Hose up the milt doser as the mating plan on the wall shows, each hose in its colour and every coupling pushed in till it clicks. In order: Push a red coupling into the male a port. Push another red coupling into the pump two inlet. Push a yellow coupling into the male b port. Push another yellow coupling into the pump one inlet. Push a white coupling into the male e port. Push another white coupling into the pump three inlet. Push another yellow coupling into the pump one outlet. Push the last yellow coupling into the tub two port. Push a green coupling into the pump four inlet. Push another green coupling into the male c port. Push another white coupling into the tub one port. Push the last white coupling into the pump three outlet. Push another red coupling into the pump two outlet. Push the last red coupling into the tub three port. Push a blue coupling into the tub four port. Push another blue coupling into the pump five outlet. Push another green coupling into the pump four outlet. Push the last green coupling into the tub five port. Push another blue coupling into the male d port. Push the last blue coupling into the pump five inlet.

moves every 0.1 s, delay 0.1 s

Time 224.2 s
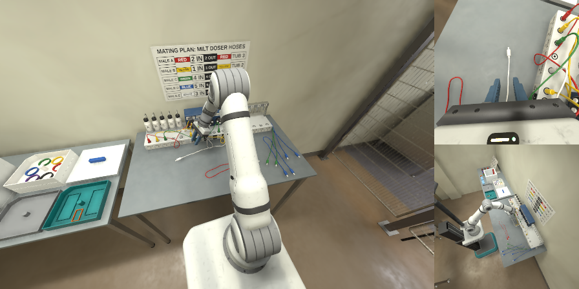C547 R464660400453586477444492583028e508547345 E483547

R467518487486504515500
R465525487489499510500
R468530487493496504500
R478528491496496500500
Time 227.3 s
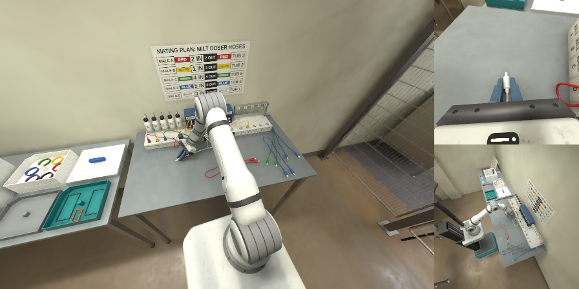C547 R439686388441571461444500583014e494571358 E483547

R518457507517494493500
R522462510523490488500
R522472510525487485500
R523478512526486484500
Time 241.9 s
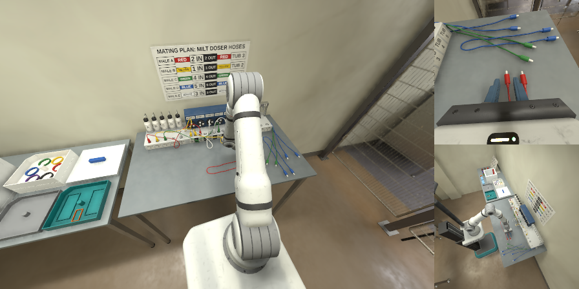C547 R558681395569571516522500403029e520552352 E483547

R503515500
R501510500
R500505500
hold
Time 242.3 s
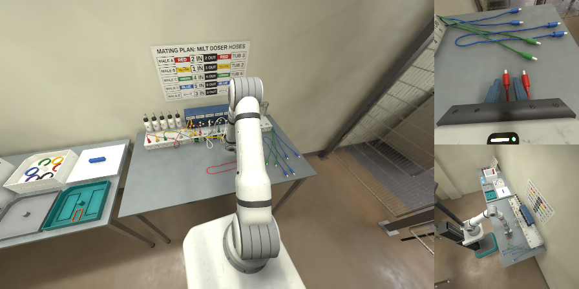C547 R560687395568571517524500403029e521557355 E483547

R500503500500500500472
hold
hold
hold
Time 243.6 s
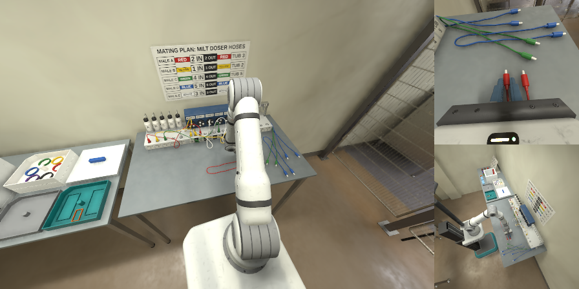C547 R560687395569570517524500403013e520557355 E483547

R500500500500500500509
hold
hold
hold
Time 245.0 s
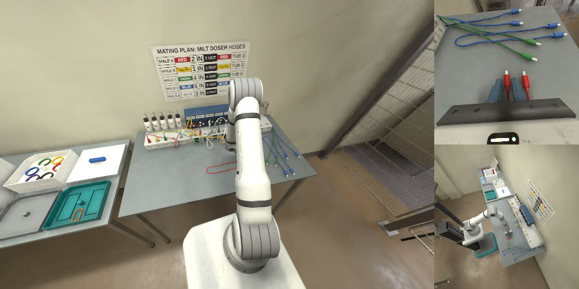C547 R560687395569570516524499403017e521557356 E483547

hold
R501503502
hold
hold
R500490502503499500500
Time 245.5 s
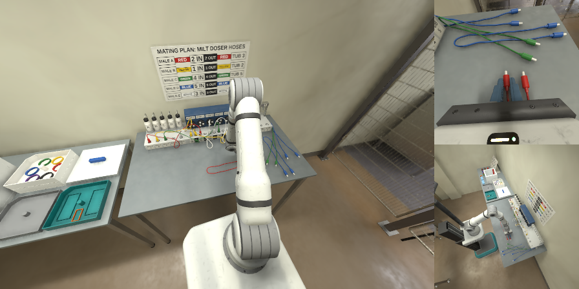C547 R560687395569571516524500403013e521557356 E483547

R497476503505500501500
R487461503507504506500
R478456504508510513500
R474462506509515519500
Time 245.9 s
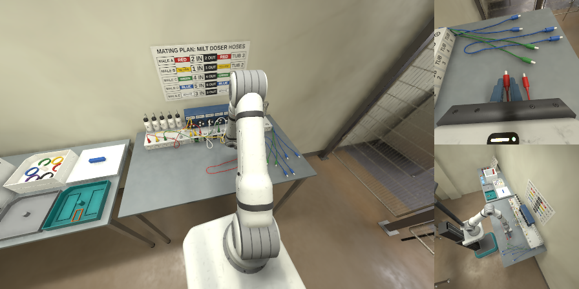C547 R557676396566573520520508402013e521550349 E483547

R474472506509519524500
R473480507509520527500
R473483507510519528500
R471485509511518528500
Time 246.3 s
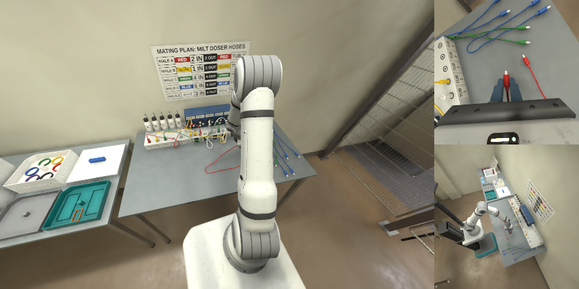C547 R546665399543589516489523403013e522537336 E483547

R469485510512518528500
R465486511513518527500
R462487512514519526500
R458488515516520524500
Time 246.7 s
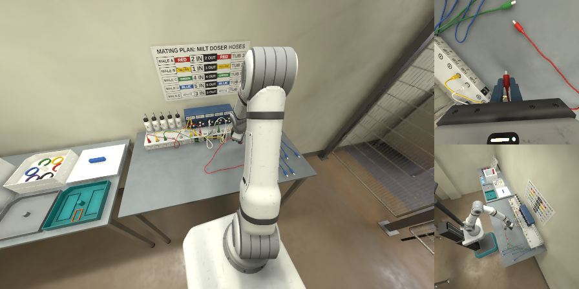C547 R533659403513596525455528415013e525532328 E483547

R455488518517521522500
R456491518515520519500
R459493518513519516500
R459496519512519516500
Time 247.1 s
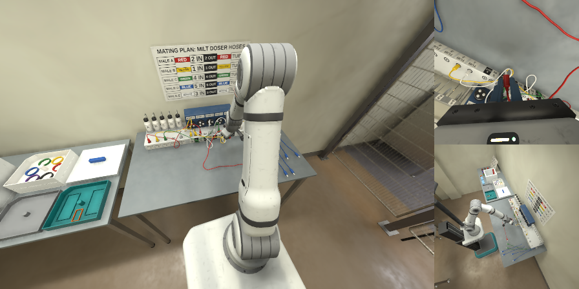C547 R516654410496589545425527439013e523529325 E483547

R455497522513521519500
R451500526513521521500
R447503530512520522500
R448508535510515519500
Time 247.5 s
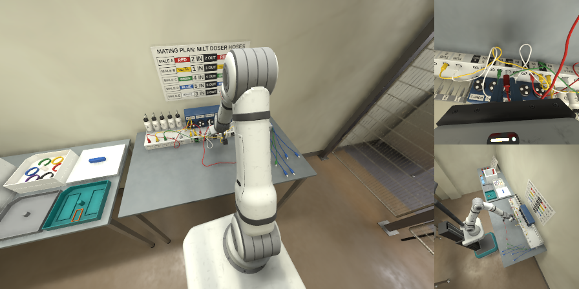C547 R498653419490578562406512468013e516532328 E483547

R454514539508507512500
R464519539505501506500
R477521531
R488519520
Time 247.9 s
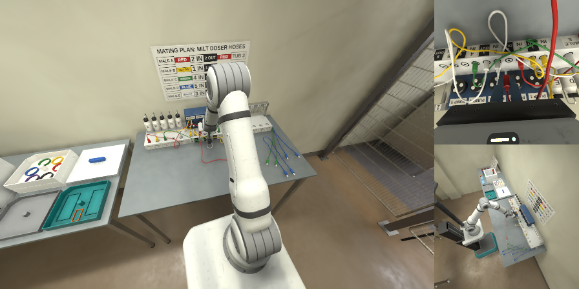C547 R482658433485570569402500479013e506542339 E483547

R495516509501499500500
R498512503
R500508500
R500504500
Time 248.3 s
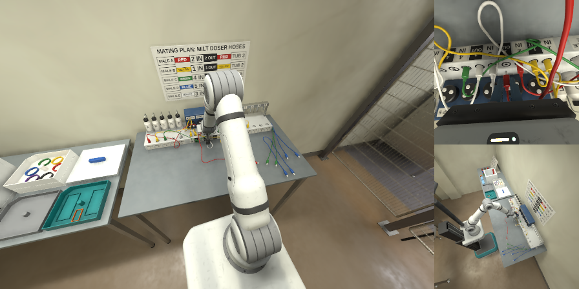C547 R479666438484569570402500478013e504549345 E483547

R500502500
R500501500
hold
hold
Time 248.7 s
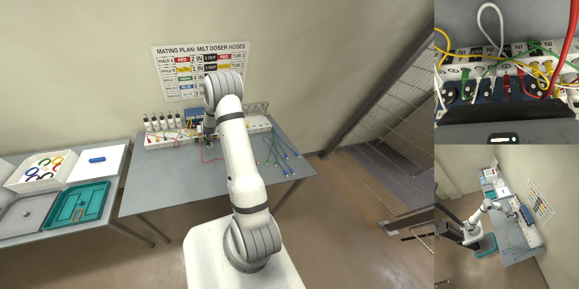C547 R479667438484569570403500478013e504550346 E483547

hold
R500502498
R499504497
R499504498
hold
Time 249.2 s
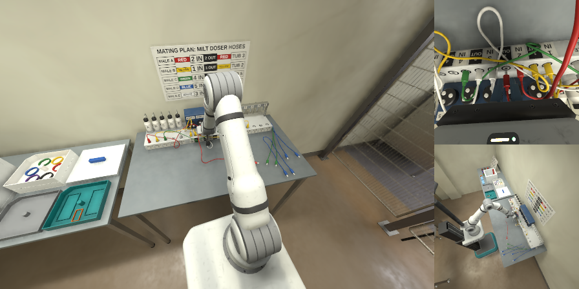C547 R479668438484570570403500478013e503550346 E483547

R500501500
hold
hold
hold
hold
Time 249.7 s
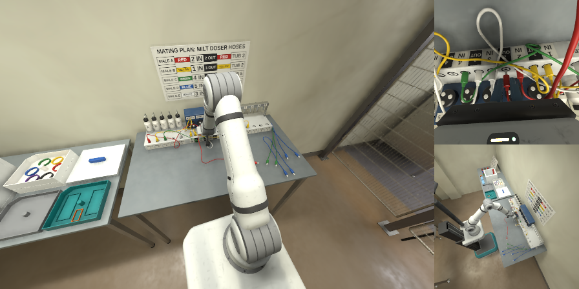C547 R478668438484569570403500478013e503550346 E483547

hold
R500501500
R500503500
R500505500
R500506500
R500506500499500500500
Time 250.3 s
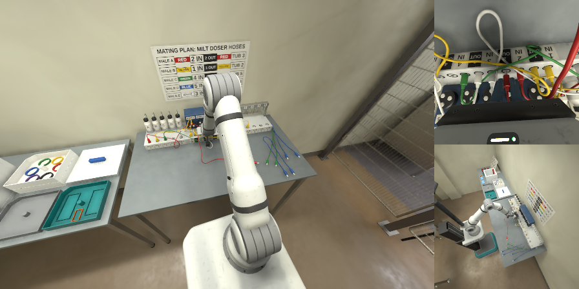C547 R478670438484569570403500478013e503551347 E483547

R501507499
R501507499
R500507499
hold
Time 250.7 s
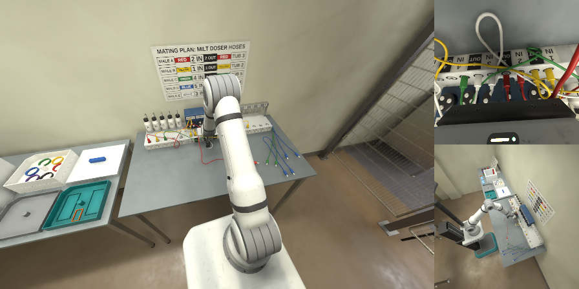C547 R478671438484569570403500478013e503552348 E483547

R500505499
hold
hold
R501508499498500499500
R501511499
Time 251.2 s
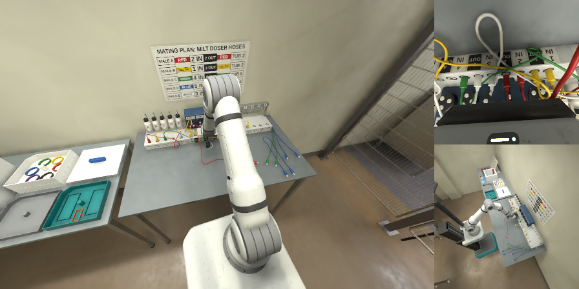C547 R478671438484569570403500478013e502552348 E483547

R501513499497500499500
R501515499
R501516499
R501513498
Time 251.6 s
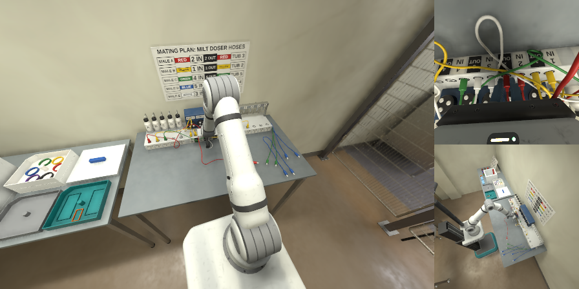C547 R478673438484569570403500478013e502554349 E483547

hold
R501512498496500499500
hold
hold
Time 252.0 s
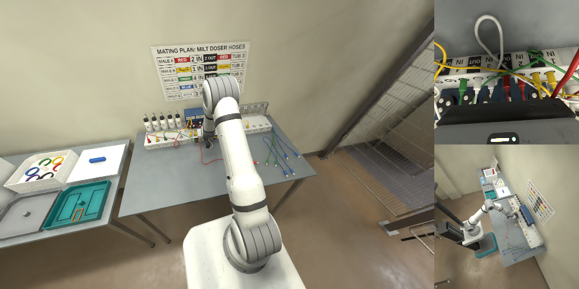C547 R478673438484569571403500478013e502554350 E483547

R501504498498500500500
R501498499499500500500
R501497499
R501496499
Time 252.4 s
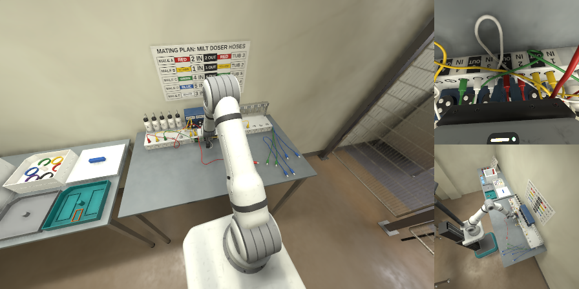C547 R478673438484569570403500478013e502553348 E483547

hold
hold
R501500499
R501503499501500500510
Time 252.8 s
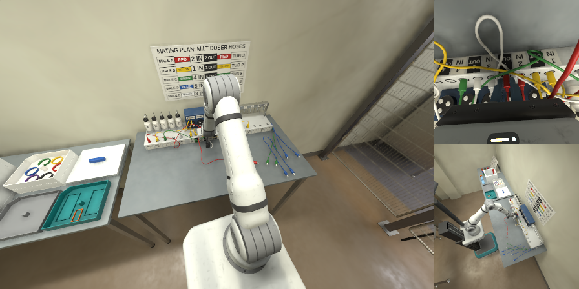C547 R479673438484570569403500478013e503553348 E483547

R501503499501500500509
hold
R500501500
R500499498
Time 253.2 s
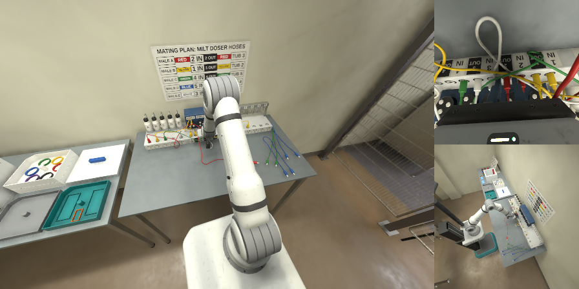C547 R479674438484569570403500478022e502554349 E483547

R502491491
R504481482500500500506
R507465473501500500500
R510454468
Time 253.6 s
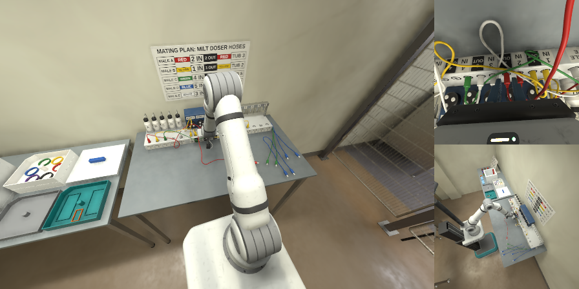C547 R480668433484569570403500478023e503550346 E483547

R519452464500498498500
R528457462497495494500
R536469464491489487500
R540481466486484480500
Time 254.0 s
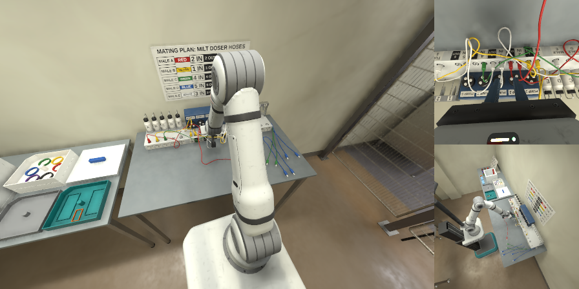C547 R488650418484571568404505473028e510534329 E483547

R544492469483481478500
R546498471481480478500
R548504473479480478500
R548508474478481478500
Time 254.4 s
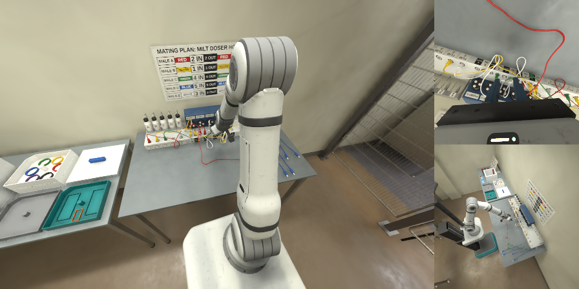C547 R503647407491587549417521448028e519526318 E483547

R545511477479483477500
R542512480480485475500
R538513482480486473500
R535514484481486473500
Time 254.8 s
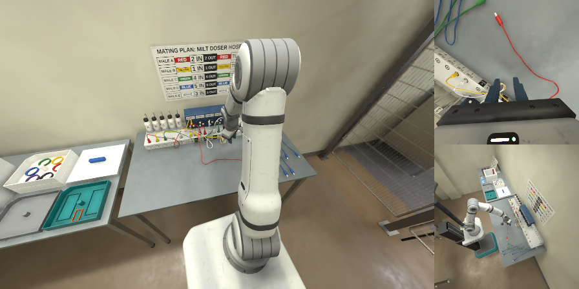C547 R523651396516597519444525421028e521527320 E483547

R533515486481486473500
R532516487482486472500
R532521487482486472500
R532527487482488474500
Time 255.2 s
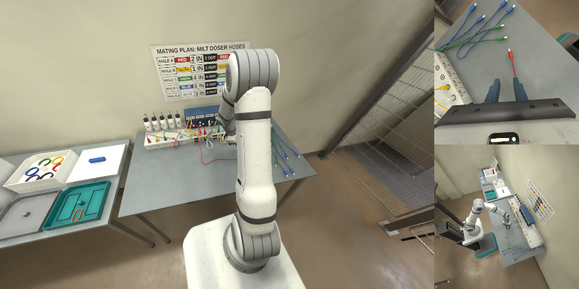C547 R535657391545589503467520408028e517533330 E483547

R531534487483493480500
R527539489486498488500
R518534492491501494500
R509524496495501498500
